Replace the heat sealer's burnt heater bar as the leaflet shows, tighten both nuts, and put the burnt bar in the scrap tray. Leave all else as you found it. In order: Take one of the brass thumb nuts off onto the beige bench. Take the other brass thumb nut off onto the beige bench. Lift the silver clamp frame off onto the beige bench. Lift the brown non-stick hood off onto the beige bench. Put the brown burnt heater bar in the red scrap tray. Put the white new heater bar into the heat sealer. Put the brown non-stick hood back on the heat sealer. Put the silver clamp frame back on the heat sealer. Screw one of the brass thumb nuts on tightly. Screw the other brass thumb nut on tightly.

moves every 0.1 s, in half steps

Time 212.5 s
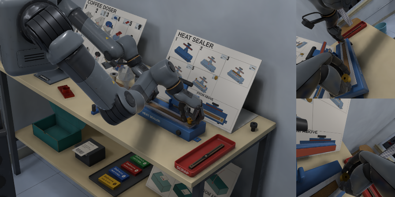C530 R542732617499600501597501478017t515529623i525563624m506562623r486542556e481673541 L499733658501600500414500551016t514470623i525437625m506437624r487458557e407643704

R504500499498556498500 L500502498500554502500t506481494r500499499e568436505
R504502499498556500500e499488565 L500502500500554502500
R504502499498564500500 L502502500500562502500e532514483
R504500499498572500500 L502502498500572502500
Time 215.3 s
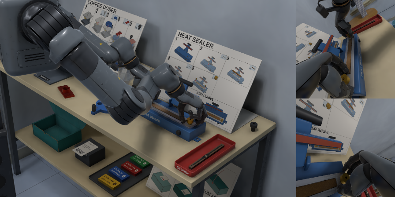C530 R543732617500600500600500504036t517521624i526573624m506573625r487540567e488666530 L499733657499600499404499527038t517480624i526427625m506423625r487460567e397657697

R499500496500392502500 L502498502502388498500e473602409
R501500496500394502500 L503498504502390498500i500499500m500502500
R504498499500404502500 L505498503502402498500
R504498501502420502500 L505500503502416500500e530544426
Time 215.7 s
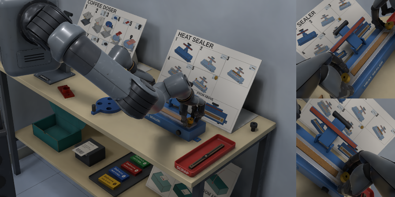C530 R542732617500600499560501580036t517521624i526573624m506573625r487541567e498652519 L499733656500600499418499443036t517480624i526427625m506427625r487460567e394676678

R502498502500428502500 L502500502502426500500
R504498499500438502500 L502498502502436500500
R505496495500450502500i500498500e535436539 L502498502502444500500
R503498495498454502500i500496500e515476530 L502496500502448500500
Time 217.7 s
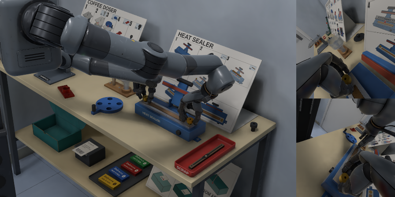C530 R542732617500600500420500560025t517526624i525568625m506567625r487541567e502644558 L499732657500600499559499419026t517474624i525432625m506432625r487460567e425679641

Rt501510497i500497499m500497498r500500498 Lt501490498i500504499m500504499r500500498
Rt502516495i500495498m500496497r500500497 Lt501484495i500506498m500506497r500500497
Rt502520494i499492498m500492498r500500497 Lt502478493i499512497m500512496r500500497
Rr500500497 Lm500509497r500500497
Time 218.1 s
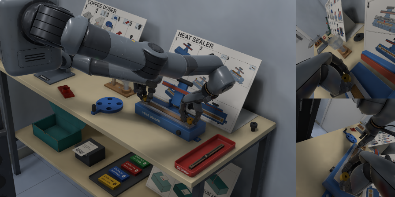C530 R542732617500600500420500560018t516530623i525565624m506564623r487541564e502644557 L499733656500600499559500419017t516469623i525435624m506436624r487460564e425679641

Rt503519494i499491498m500494498r500500497 Lr500500497
R496498503500518500500m500493498r500500497 L498498502500518500500r500500497e487506520
R498500502500550498500t503520494r500500497 L498500500502550500500m500507497r500500497e463516547
R498500502502572498500m500494498r500500497 L496500501502572500500
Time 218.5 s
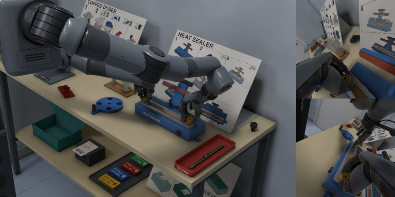C530 R543732617500600499432501573017t517530623i525564624m506562623r487541560e504645548 L499733656500600500544500410016t516469623i525435624m506437624r487460560e421680645

R498500500502582500500 L496500501500582500500r500499497
R500502500500588500500i499491497r500501498e505484408 L496502501500588500500
R500502502500582500500 L496500501500584500500
R500502500502572498500 L496500501500574500500r500499499
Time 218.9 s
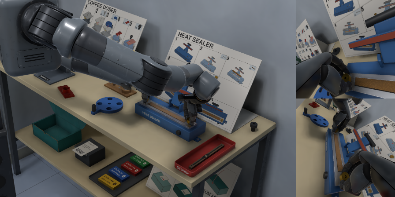C530 R543732617500600498481502598016t516531623i525565624m506562623r487541558e505642529 L499733656500600500490500400016t517469623i525435624m506437624r487459558e408682659

R500502502502564498500r500501499e489506457 L498500500500566500500
R500502502502564500500 L498500498500566500500
R501502504502566500500 L498500498500566500500
R501502504502568498500 L498500498500568498500
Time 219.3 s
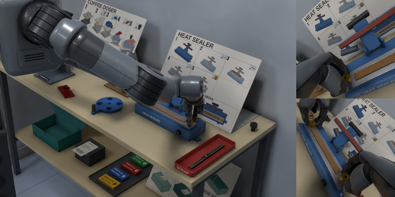C530 R542732617499600499535501594017t516530623i525564624m506562623r486542557e501647520 L499733657500600500439500421016t517468623i525434625m506436624r487458557e399679671

R501502504500576498500 L500500498500576498500
R503502504500588498500 L500502498500590500500e473450580
R505504503500600498500 L500502498498600500500
R505504503499606496500 L500500498498602500500
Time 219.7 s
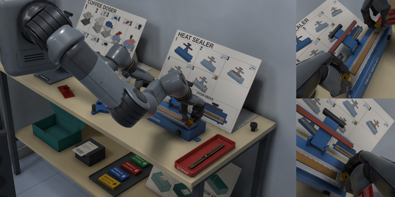C530 R542732617499600500584501554017t514530623i525563624m506563623r486542557e489664522 L499733657500600501403500475016t517468623i525434625m506436624r487458557e394669687

R506504501499604496500t507520493i499493498 L501502496498600500500e525408579
R506504501500594498500 L501502494498592500500
R506504499498586498500 L501502494498586500500
R504502497498576498500e485512578 L501502494498574500500
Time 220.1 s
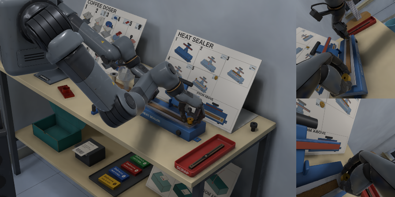C530 R542732618500600501599500487016t515530623i525561623m506564624r486542557e481673538 L499733658500600500410500543016t518468623i525435624m506436624r487458557e403648702

R503502495498564500500t506521493i500497499m500491496 L499502496498560500500
R503502493498558500500 L501502496500554500500e568438505
R503502493496558501500e496490563 L501502496502556502500t499483494i499510497
R501502494496564501500 L501502496502564502500e534514482
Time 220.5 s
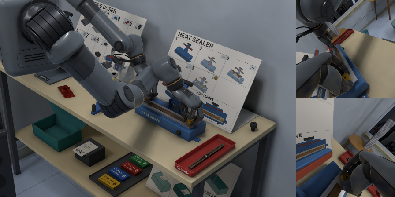C530 R543732618500600501584501445016t514531623i525561623m506565624r486542557e480673551 L500733658501600500436500577015t521467623i525435624m506438623r487458557e417634704

R501502496498572500500 L501502496500570502500t496484494i499511497m500506498
R501500494498576500500t509520493 L499500496498576500500
R499500494498586500500 L499500494500586500500
R497500494498588500500e511430600 L497500494502588502500t494484494m500504498
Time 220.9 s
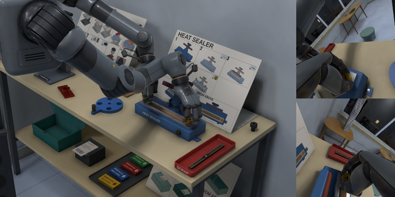C530 R543732618501600501540501409014t517532622i525560623m506566624r486542557e479666570 L500733658501600499487501599015t522468623i525434625m506439623r487458557e425641698

R493500493498558500500t505518494m500487496 L497500494502560502500
R488498492498522502500 L495500495500524502500t492483494m500502499
Rt498512496i500499500m500487495 L491498495
hold
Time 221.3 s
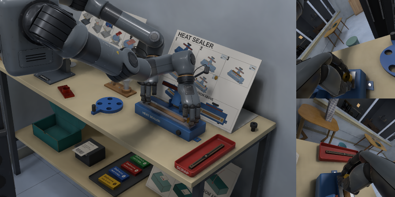C530 R544732617501600500516500401010t523535622i525559623m506564624r486542557e481659578 L501733658500600499513501599013t515468622i525434625m506441622r487458557e431642693

R488500498t497511497m500491496 Lt501488496i499510497
R488500498500496502500t499504499m500497499 L491498495502498500500t501496499i500503499
R488498498500490502500t501500500i500501500m500501500e505512481 L491498495502494500500t500501500i500499500m500499500
R488500498500480502500t500499500i500502500m500501500e508520466 L491500497500482502500t500501500i500498500m500498500
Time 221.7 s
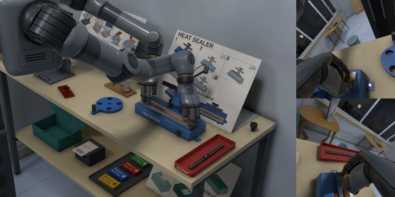C530 R544732617500600500519500402011t524534622i525559623m506565624r486542557e481659577 L501733657501600499511501599016t515470623i525434624m506441622r487458557e430642694

R490500500500468502500t499498500i500502500m500502500e508528452 L491500497500468502500t500501500i500497500m500498500
R494502499498442502500t498498500i500502500m500502500 L492500499500442500500i500497500m500498500
R493502497498418502500t496492500i501506500m500506500r500499502 L494500499500420500500t501504499i501494500m500493500r500501502e444484538
R493502495500416502500t493488500i501510501m500506500r500499505 L493500497500418502500t503507500m500488501r500501505
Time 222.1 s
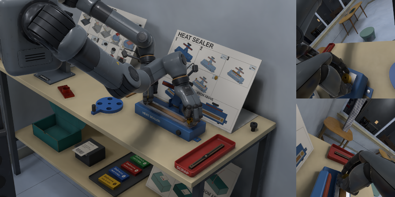C530 R543732617500600500556500417019t524531623i525563623m506568624r487542557e483667562 L500733658500600500470500596023t514473623i526430625m506436623r487458557e421640700

R495502495500428500500t491487500r500498506 L495500497500428500500t503508500i500497500m500488501r500502506
R498504498500434500500r500499506 L500500498498434500500t502505501m500494502r500501506e463490518
R500504500500436502500t498498501i500502501r500499505 L502500498498438498500m500499501r500501505e451518510
R500500500500438502500 L499500496498440498500r500500503e435554497
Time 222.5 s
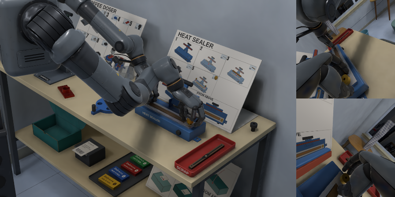C530 R543732617500600500590500455037t516519623i526572624m506573624r487540565e485670545 L499733657499600500428499569037t517480623i526427624m506426624r487460565e413639704

R498502500500440502500i500501500r500500502 L500498500500440498500t500499500r500500502e424582480
R500502500500430500500 L502500500500430500500
R502502498500418500500 L502500500500418500500
R501500496500438500500 L502498502500436498500
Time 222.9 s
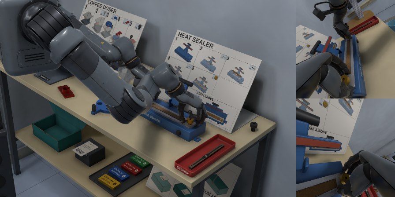C530 R543732617500600499600500499036t517520624i526573624m506573624r487540566e489666531 L499733657499600499405499532036t517480623i526427624m506427624r487460567e397658697

R500500498500474502500 L501498504502470498500
hold
R501500504
Rt500501500 Li500501500
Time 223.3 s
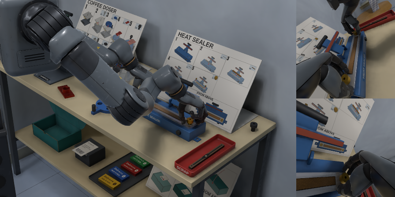C530 R543732617500600499598501519036t517520624i526573624m506573624r487540567e489665528 L499733657500600500401500512036t517480623i526427624m506427624r487460567e395662694

Rt500507500i499494500m500494500 Lt500494500i499506500m500506500
Rt500512500i499489500m500489500 Lt500489500i499511500m500511500
Rt500508500i499492500m500492500 Lt500492500i499508500m500508500
Rt500505498i500500499m500499499r500500499 Lt500494499i500503499m500502499r500500499
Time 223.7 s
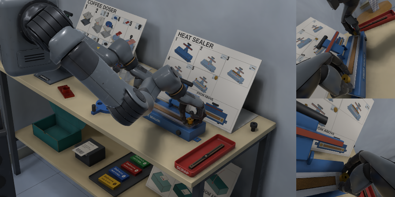C530 R543732617499600500598501519021t517527624i525565625m506564624r487540567e489665528 L499733657500600500401500512020t517471624i525435625m506434625r487460567e395662694

Rt501512496i500499499m500499498r500500497 Lt501489496i500504498m500504497r500500497
Rt502521493i500494498m500495497 Lt501484495i500506498m500507497
R502498500500526498500r500500497 L500500498500526500500t501489497i500505499m500506498r500500497
R504498501500562498500t502521493i499491498m500493498r500500497 L502500498500562500500t501489497i499507499m500507498r500500497
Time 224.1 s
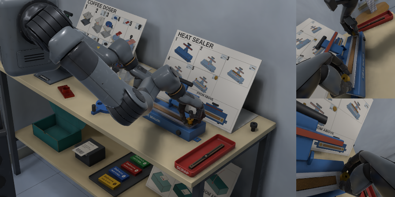C530 R542732617500600500599500511017t516530623i525565624m506562622r487540563e489666530 L499733657500600500402500519017t518469622i525436624m506434624r487460564e396660696

R506498501500580498500i499490497r500500497 L502502500500578500500m500508498r500500497
R504498501500576498500t505521493r500500497e482514572 L502502502500574500500t500486496m500509497r500500497
R504498501500566498500t508521493r500500497 L503500506500564500500t499484495i500504498m500509497r500500497e572420520
R504498501500564500500m500493498 L503500506500560500500t498482494i500506498m500509497
